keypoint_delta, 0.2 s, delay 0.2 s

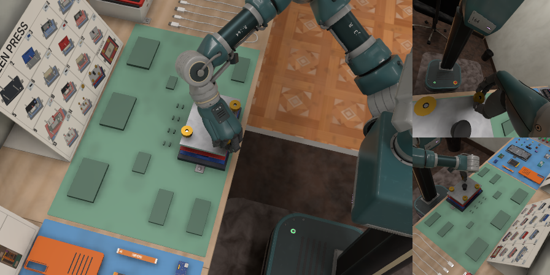R 69 963 540, 0 100 0, 65 0 -76, 21, tips 15 27 124, 24 63 125, 6 63 124, -11 43 56, -22 42 51. Base. Camera 1051, 2 87 49, 100 -2 0

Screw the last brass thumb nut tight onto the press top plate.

R499500500531501494469501505t502515496i499492497m500495498r500500500l500500501 B500500500
